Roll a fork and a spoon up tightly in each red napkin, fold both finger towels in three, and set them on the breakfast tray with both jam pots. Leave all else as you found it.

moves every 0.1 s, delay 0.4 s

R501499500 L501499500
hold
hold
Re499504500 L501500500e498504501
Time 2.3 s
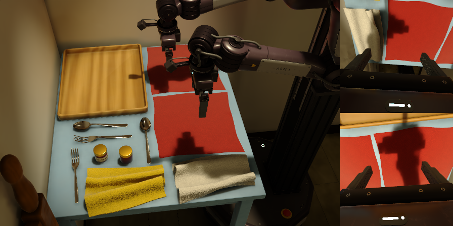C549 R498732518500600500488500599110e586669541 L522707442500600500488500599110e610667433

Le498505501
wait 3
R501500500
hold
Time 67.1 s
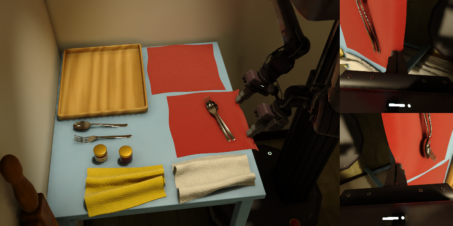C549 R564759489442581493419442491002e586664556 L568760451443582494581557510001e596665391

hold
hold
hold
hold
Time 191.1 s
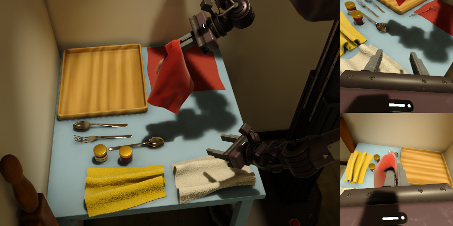C549 R502679466414551490479483596004e516613546 L535735423437552558567500574060e638651386

hold
hold
hold
R501500502 L501499502
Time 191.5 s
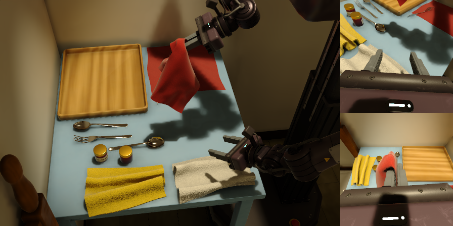C549 R505679466414549490484492598004e515611542 L537735422437550559568500573060e638651385

L501499503
hold
R501499502
hold
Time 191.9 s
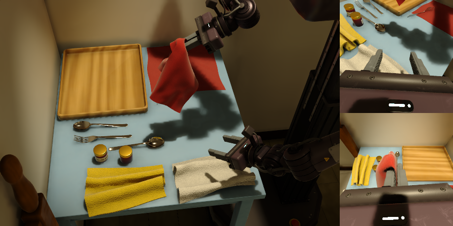C549 R505679466414550490484492598004e515611543 L536735422437550559568500573060e638651384

hold
hold
hold
hold
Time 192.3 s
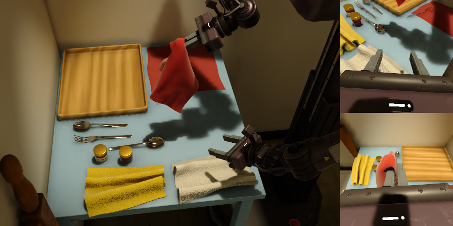C549 R505679467414550490484492598004e515611543 L537735423437550559568500573060e638651385

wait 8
Re503506507
Re506512513
Re507514514
Re507514512
Re508515510
Re509517509
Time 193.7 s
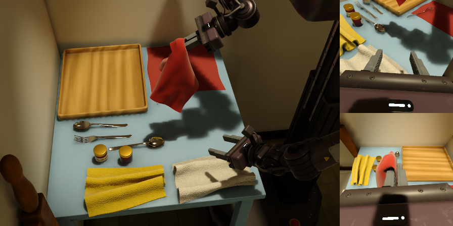C549 R505679467414550490484492598004e516612544 L537735423437550559568500573060e638651385

Re509517507
Re509518505
Re509518503
Re510519502
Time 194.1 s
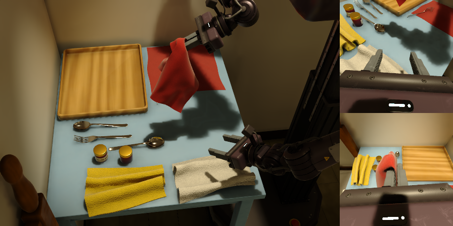C549 R505679467414550490484492598004e519618549 L537735423437550559568500573060e638651385

Re511520500
Re512521499
Re513521498
Re514522497
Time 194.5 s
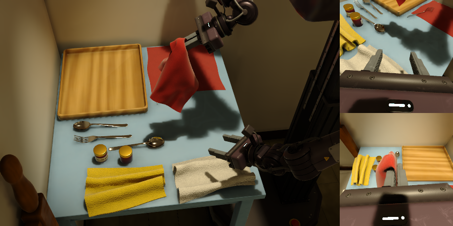C549 R505679467414550490484492598004e523626551 L537735423437550559568500573060e638651385

Re516523495
Re518524494
Re519524493
Re518521493
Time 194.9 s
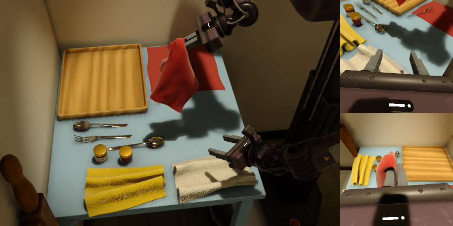C549 R505679467414550490484492598004e528635551 L537735423437550559568500573060e638651385

hold
hold
hold
hold
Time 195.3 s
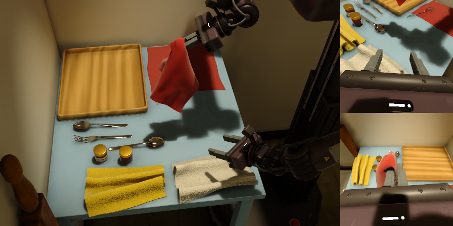C549 R505679467414550490484492598004e536645549 L537735423437550559568500573060e638651385

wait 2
L499495507500497500496
L498490514500494501490
L497485520500490501500
L494482524501487501484
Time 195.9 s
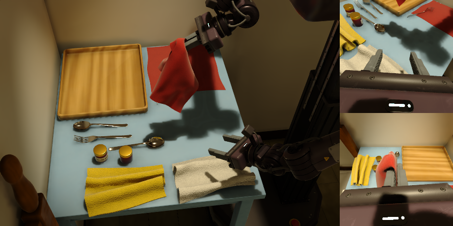C549 R505679467414550490484492598004e538648548 L536735423437550559568500573060e638651385

L493483525501486501500
L493486522500486501500
L495491514500491501500e508499520
Le500499497
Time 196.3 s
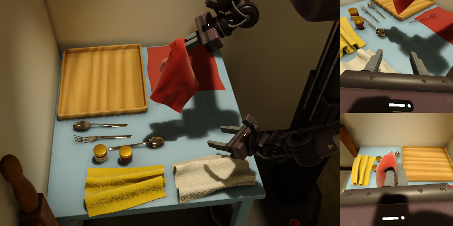C549 R505679467414550490484492598004e538648548 L535730429430549552560500580056e643651391

Le497498484
L498498504500495501500e499499493
L494495514500489501497e503501515
L491494520500485500500
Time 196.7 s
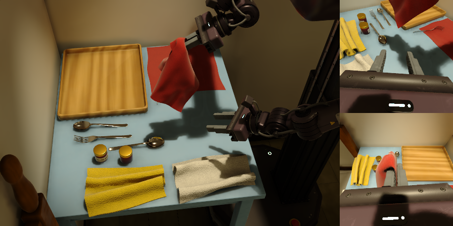C549 R505679467414550490484492598004e538648548 L532725437422548540546500589044e649650403

L489496519500484500500
L485499517500483500500
L479500514500482500500
L477500510500486500500
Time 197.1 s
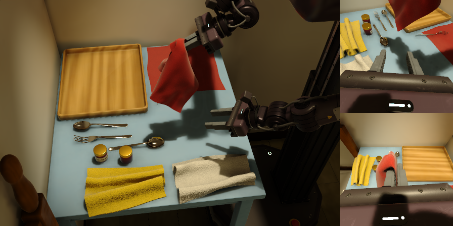C549 R505679466414550490484492598004e538648548 L530724440418547532536500593044e649650403

L478501507500491500500
L480501504
L481501503500499500500
L483501501
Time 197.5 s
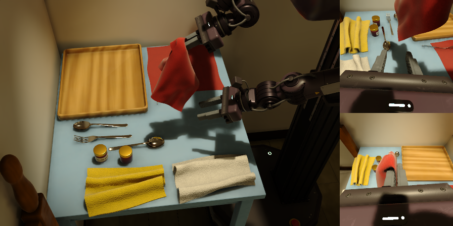C549 R505679467414550490484492598004e538648548 L522724447412547510511500599041e647652422

L483500501
L485501500
L489500499
L494500499
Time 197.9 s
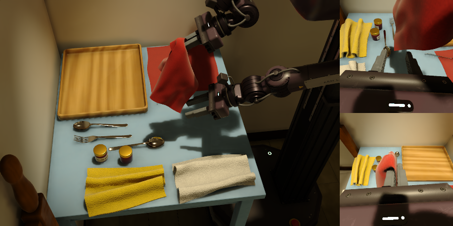C549 R505679467414550490484492598004e538648548 L514725449412547505506500600041e640656429

hold
hold
hold
hold
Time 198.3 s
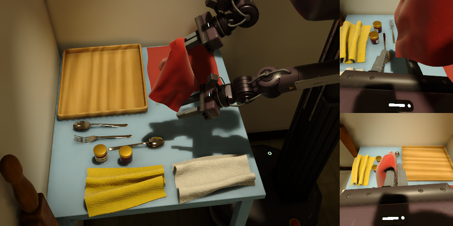C549 R505679467414550490484492598004e538648548 L507725449412547505506500600041e635659430

hold
L502500499
hold
hold
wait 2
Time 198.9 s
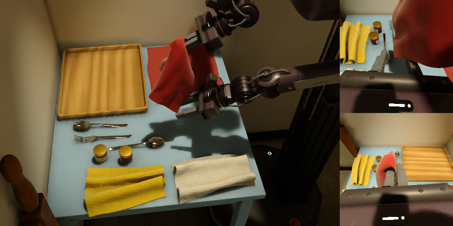C549 R505679467414550490484492598004e538648548 L506725449412547505506500600041e634660430

hold
hold
L501500500500500500494
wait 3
L501499500500500500494
hold
L501499500500500500494
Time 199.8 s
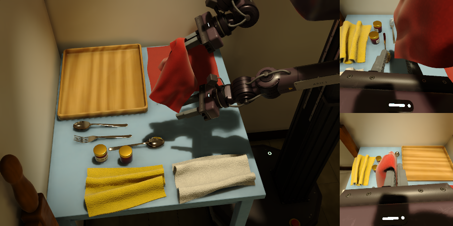C549 R505679467414550490484492598004e538648548 L507725449412547505506500600039e635660430

hold
L501499500500500501494
hold
L501500500500500500494
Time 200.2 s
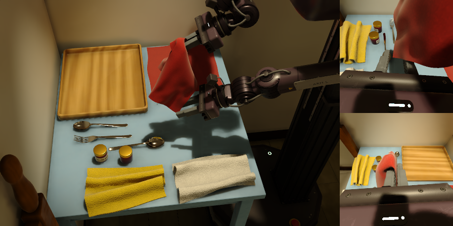C549 R505679467414550490484492598004e538648548 L507725449412547505506500600024e635660430

hold
L501499500500500500497
hold
L501500500500500500497
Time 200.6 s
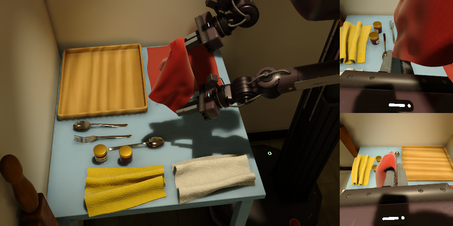C549 R505679467414550490484492598004e538648548 L507725449412546505506500600012e635660430

hold
hold
hold
L501499499500500500497
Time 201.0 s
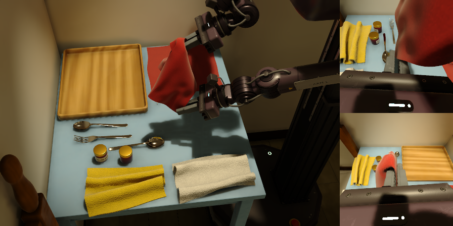C549 R505679467414550490484492598004e538648548 L506725449412547505506500600007e635660430

hold
hold
L501499500500500500504
hold
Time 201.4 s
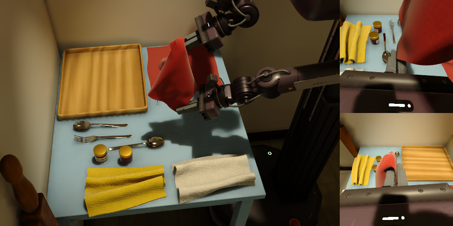C549 R505679467414550490484492598004e538648548 L506725449412547505506500600002e635660430

L502496495500501501500
L503491488500503501500
L504485481500505501500
L505481477500505502500
L506478476500506502500
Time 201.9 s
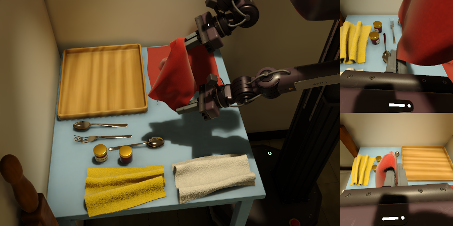C549 R505679467414550490484492598004e538648548 L506725449412547505506500600002e635660430

L506476478501507502500
L506474482501507502500
L506473485500507503500
L507472488500507503500
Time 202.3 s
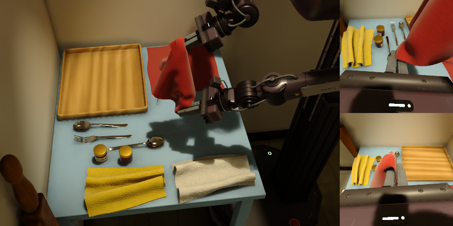C549 R505679467414550490484492598004e538648548 L507721442412546510511500599002e639659422

L507471490501507503500e508492481
L507470492501506503500e508491482
L507468493501506503500e508490480
L508467495501507504500e507489480
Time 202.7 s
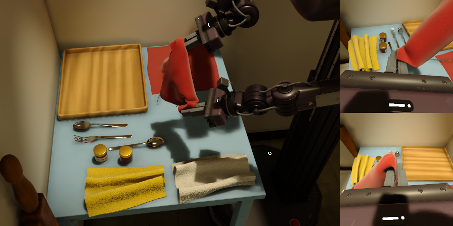C549 R505679467414550490484492598004e538648548 L510709433412543520522500598002e644655411

L508468497501507504500
L507472499501505503500
L506479500501504502500
L503488501
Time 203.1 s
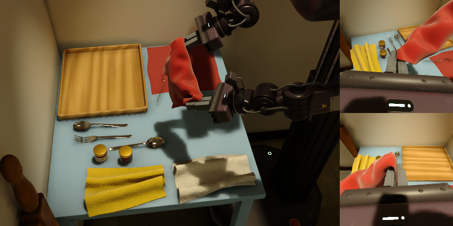C549 R505679467414550490484492598004e538648548 L513697429412539528530500595002e648651402

hold
L501499501
hold
hold
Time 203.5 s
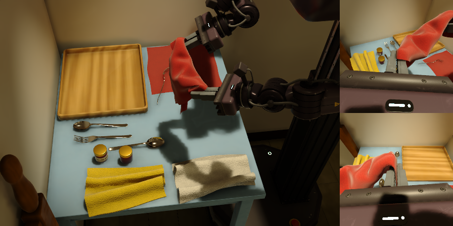C549 R505679467414550490484492598004e538648548 L516684427414535537539500592002e650646395

R502499501500500500540
R502500501500500500540
R501500501499500500540
R501499500499500500540
